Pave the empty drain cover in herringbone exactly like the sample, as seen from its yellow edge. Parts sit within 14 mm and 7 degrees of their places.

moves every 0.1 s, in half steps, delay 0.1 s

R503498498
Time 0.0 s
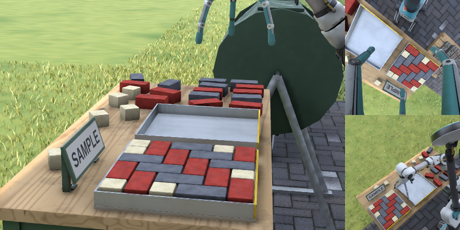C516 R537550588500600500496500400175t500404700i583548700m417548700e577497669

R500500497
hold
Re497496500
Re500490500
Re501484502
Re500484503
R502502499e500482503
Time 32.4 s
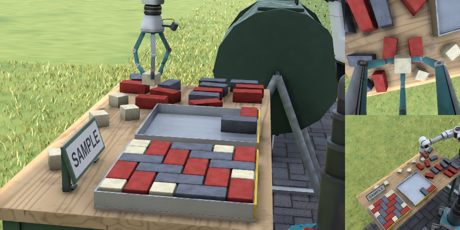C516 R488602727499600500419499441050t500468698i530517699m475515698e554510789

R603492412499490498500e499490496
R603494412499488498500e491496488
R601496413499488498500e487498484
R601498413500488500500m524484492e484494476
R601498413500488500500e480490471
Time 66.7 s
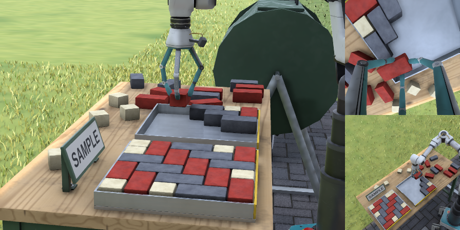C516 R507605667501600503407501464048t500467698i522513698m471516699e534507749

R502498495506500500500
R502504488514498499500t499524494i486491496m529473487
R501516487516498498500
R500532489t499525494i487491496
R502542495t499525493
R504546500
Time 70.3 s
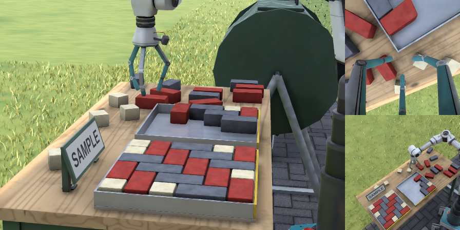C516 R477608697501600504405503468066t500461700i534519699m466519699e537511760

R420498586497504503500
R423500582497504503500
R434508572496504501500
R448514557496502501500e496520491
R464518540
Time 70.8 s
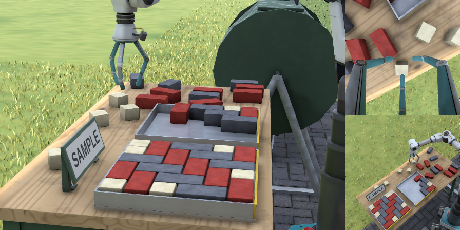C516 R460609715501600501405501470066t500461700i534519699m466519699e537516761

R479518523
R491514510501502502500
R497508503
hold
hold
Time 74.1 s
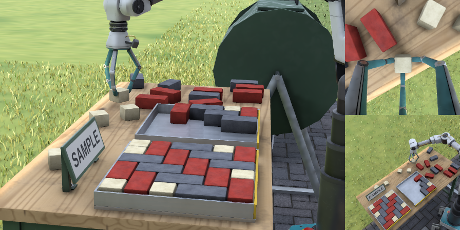C516 R457613718500600500405500469048t500469698i530517699m478514698e537517761

R560436446500474500500
R576442431500470500500
R583452426500468500500i471474488m523487492
R585464421500468500500e505478507
R587476422499468498500e503482503
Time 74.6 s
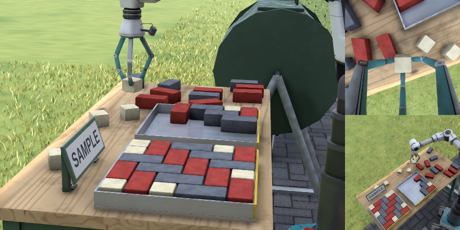C516 R472603705499600500413500450048t500468698i530517699m478514698e539511765

R587484420499468498500m521487493e501486497
R587494422499468498500e496494491
R582496424500468500500e495496487
R578502430500470500500e493498483
R567504441500472500500e494500485
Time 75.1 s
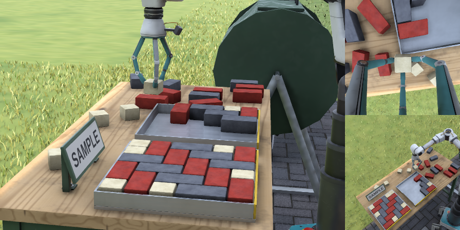C516 R489602689500600500428500431048t500468698i530516699m478514698e539508764

R552508453499474498500t501524494m519487493e496502489
R535512469499482498500
R519512484499488498500
R510508492
hold
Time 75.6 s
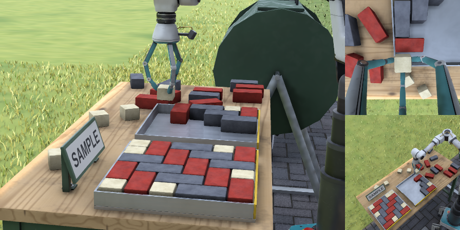C516 R496605683500600500437500422049t500468698i530516699m478513698e538509761

Rt501524494i469475488m518488494
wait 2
R500502500499500503500
R498510501
R500524500500500504500t501525493i469474487m517489494
R502536499
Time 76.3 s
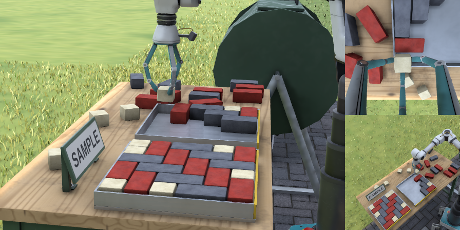C516 R496606683499600500437499422049t500468698i530516699m478513698e538510762

R502544499t501524494i470475488
R503542501
R503536501t501524494m516489495
R503526501t501525493i469474487
R503516501t501525493m515489495
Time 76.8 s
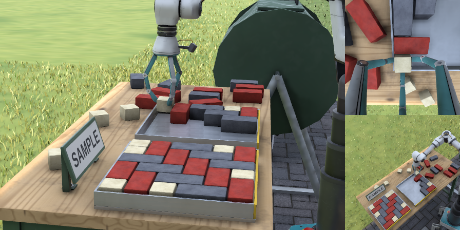C516 R496615683498600500437499422049t500468698i530516699m478513698e537515761

R503508501t501518496i476481492m512492497
R502502499t500506499i492493498m504497499
R502504499t500499500i501500500m500501500
R498502501t500498500i502500500m500500499
R496502501t500498500m499501500
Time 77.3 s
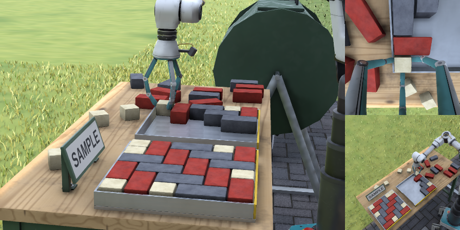C516 R496617683498600500437499422052t500467698i532518699m476514698e537516761

R496500501t500497501i501500500m498501500
Rt500493501i504502500m493504501
Rt500490501i505503500m490506501
Rt500489501m491505501
Rt500493501i500501500
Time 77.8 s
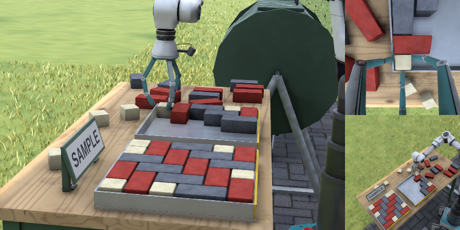C516 R495617683498600500437499422068t500459699i537521699m468519699e537516761

Rt500501500i499500500m497501500
Rt500503500
R502494499t500505500i497498500m501499500
R502490499i495497500m506496500
R504480505500496500500t500511498i484491497m517490497e502488506
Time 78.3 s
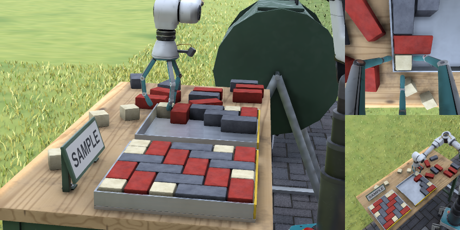C516 R495617684498600500437499422068t500459699i535520699m465520699e537516761

R505468517500490500500t500503500i497498500m503498500e508482520
R506460543500482500500t500498501i504502501m494504501e518478540
R511460575502472499500e530482565
R515464602502466499500e546484589
R518474622501464497500i501500500e554496597
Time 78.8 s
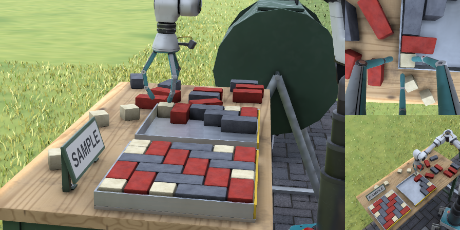C516 R496610692498600500447499415065t500461700i534520700m467519700e542511771

R517482629499464498500e561500600
R518492633501462497500e567506598
R517498629502462499500e569508591
R516500623502462499500e566510579
R516506606502464499500
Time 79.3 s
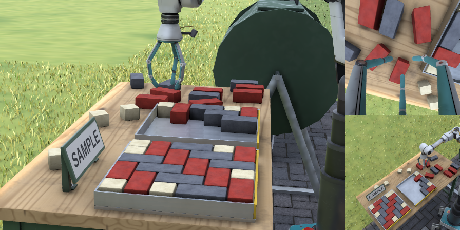C516 R499608719499600499472499404066t500461700i534520700m466520700e556512792

R514514585502468499500
R509520561502474499500
R506520536502482499500
R503514518
R502508506
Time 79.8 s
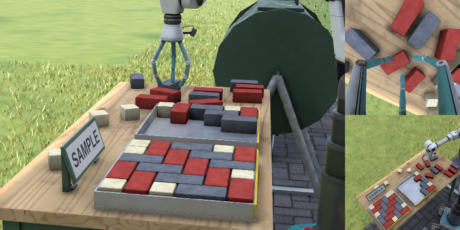C516 R501612735500600500492500400066t500461700i534520700m466520700e563515799

R502504499
hold
hold
hold
R502506499
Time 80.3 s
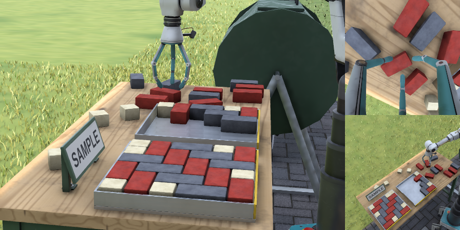C516 R501613735500600500492500400066t500461700i534520700m466520700e563515799

R502514499
R502526499
R501532497
R502532499
R502526499t500503500i497499500m503498500
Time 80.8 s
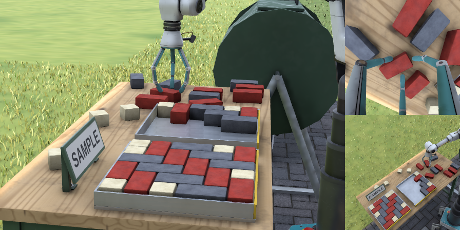C516 R501618736500600500492500400066t500461700i534520700m466520700e562517798

R502514499t500509500i493496500m507496500
R502506499t500512500i489494500m511494500
Rt500503499i496498499m504498499
Rt500511496i487492496m515490495
Rt500521493i475485491m527482490
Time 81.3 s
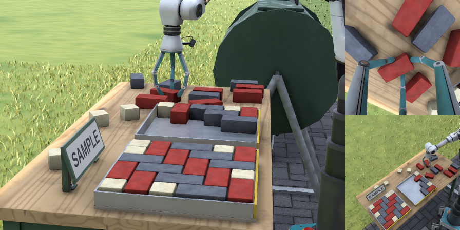C516 R501621736500600500492500400054t500467699i528516699m471518699e561518798

Rt500526492i470482489m532479488
Rt500525493i470484490
R501498497i471484490m531479489
Rm531478489
hold
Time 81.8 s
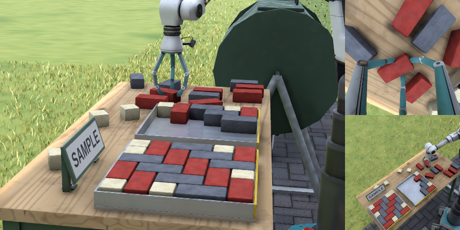C516 R501621736500600500492500400051t500468698i526515698m472518699e562518798

R501496497
hold
R501494497m530477488
R501490497
R503484497
R504478494501502502500
R504470490501506502500i474485491m531477488e499486498
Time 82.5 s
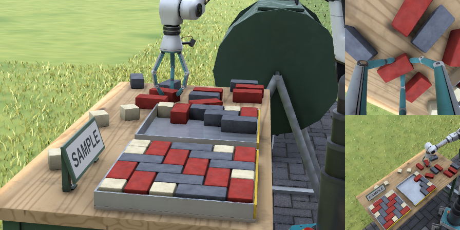C516 R501620735500600500492500400050t500468698i525514698m471517699e562518798

R509462473501516502500
R513448447501526502500
R521438416501534502500
R525434395503538501500m530476488
R527438384503540501500e453470448
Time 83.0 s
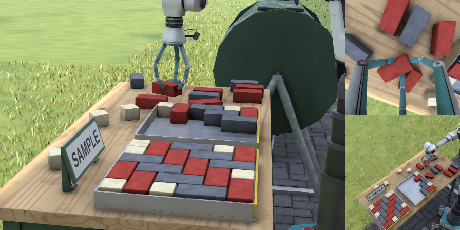C516 R503610724499600500474500403050t500468698i525515698m471517699e558513794

R526446382503542501500e452468439
R528458381501542502500e449474430
R528470381501542502500e449480426
R529480379500542500500i475486491m530475487e449486419
R530490380500542500500e451488414
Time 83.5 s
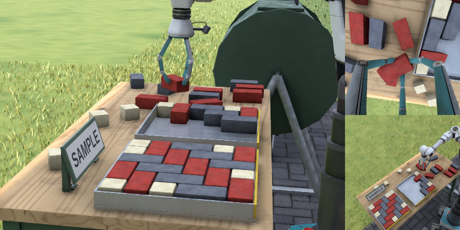C516 R509602699499600502446501416050t500468698i524515698m471517699e546508778

R528492381500542500500e454490413
R526494382501540502500e456492406
R525494380501540502500e457496403
R527496379501540502500e462496399
R529498383501542502500e469502400
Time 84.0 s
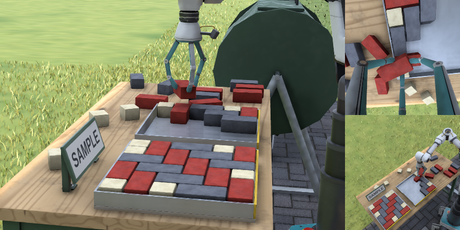C516 R514602674500600503423501436050t500468698i524515698m470516699e537506757

R527498388501542502500i477485492e475500398
R524502402502540499500e480504413
R520506421502536499500e486504428
R515510445500528500500
R510510466500518500500
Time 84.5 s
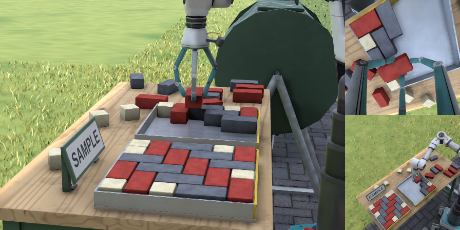C516 R518604654501600504409502460050t500467698i524514698m471516699e533506739

R504506483501510502500t499525494i478486493m532475487
R504502494
hold
R504496499500500500500
R502496499t499526493i478487493
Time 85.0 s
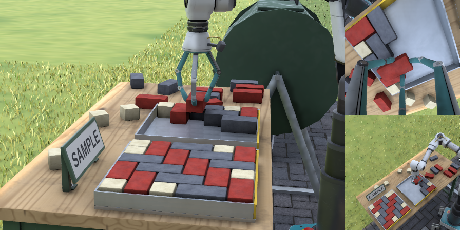C516 R518605652500600503407501464050t500467699i524514698m471516699e532507737

hold
hold
hold
R501502497504498499500
R499510496t499526493i479487493
R499524496504498500500
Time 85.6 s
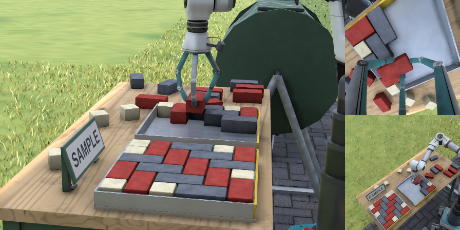C516 R518606652501600504407502463050t500467698i524514698m471516699e532508736

R499536496
R502544499t499526493i480487494
R504544500
R504538500
R503526501
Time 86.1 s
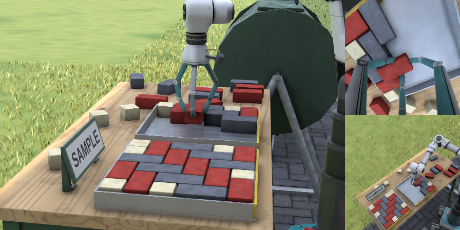C516 R518616652501600505407502463050t500467698i524514698m471516699e531513734

R503516501
R503508501t499519495i485491496m524480491
R503504501t500507499i495497499m508493498e500500500
R504500499t500499500i501500500m499500500e500500500
R502496495t500499500i501501500m499501500e500496494
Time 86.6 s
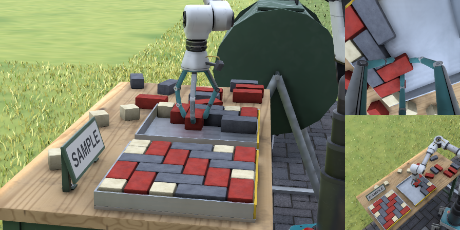C516 R518619652500600505407502463053t500466699i525515698m470517699e531515734

R503496492t500499500i502501500m499501500
R501496493t500498500i502501500m499500500
Rt500494500i506504500m496502500
R501498497i508504501m495503500
Ri507504501m497502500
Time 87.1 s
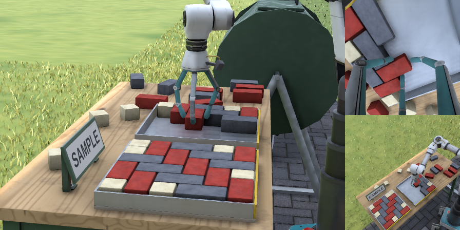C516 R518618652500600505407502463065t500460699i531518699m465520699e531514733

Rt500499501
hold
hold
hold
R502500499
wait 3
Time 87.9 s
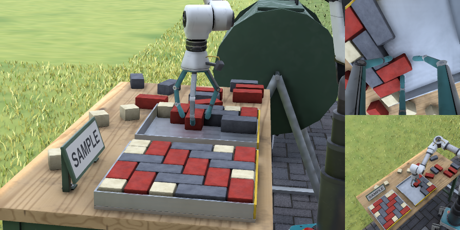C516 R518619652500600505407502463069t500459700i535520699m464520699e531515733

R502490499
R499482503500498500500
R487468510500492500500
R471460518498484501500t500502500i499500500m502499500
R444454533497478499500t500505499i495497499m506497499
R425456545497474499500t500510498i488493498m512494498
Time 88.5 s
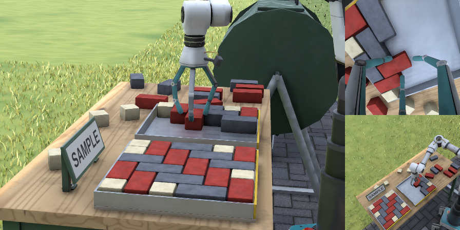C516 R515614654500600505409502458067t500460700i535520699m465520699e532512737

R410466555497474499500t500499500i501500500m500501500e506492543
R405476559498472501500t500496501e506496536
R403486560498472501500m494503501e505500528
R401492561498472501500
R403496560498472501500
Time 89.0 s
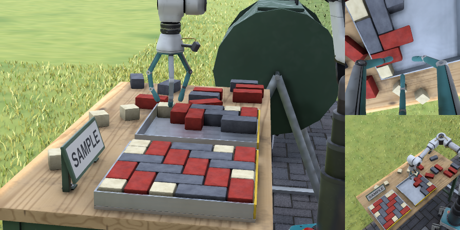C516 R495608665500600502420502440065t500461700i534519699m467520699e533511744

R403500560498472501500
R404500557498472501500
R414504554498472501500
R429510543498474501500
R445516535499476503500
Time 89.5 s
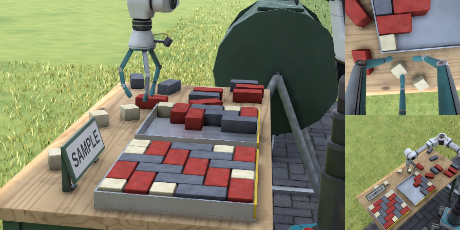C516 R475609678501600500434501425065t500461700i534519699m467519699e533515746

R466518522501482502500
R481516512501490502500
R493510503
hold
R502502499
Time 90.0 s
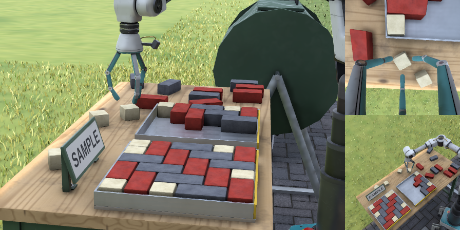C516 R468612682500600500441500419065t500461700i534519699m467519699e532518745

hold
hold
hold
R502506499
R503514501
R503526501e498512494
